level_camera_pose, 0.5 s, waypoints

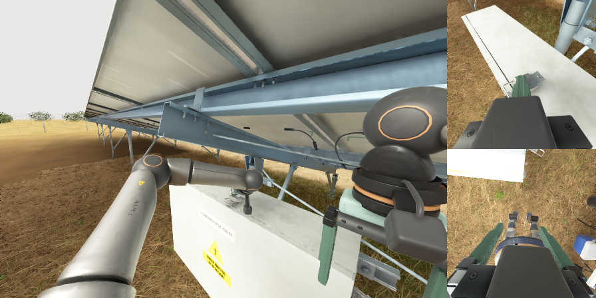R 186 232 152, 0 100 0, 70 0 -71, 80. L 48 329 612, -18 62 77, 97 -1 24, 0. Camera 1467, 0 20 98, 100 0 0
R546558288500600500570500429080 L512582403482562577597499524000

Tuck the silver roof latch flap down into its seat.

L510588401481562577597499524000
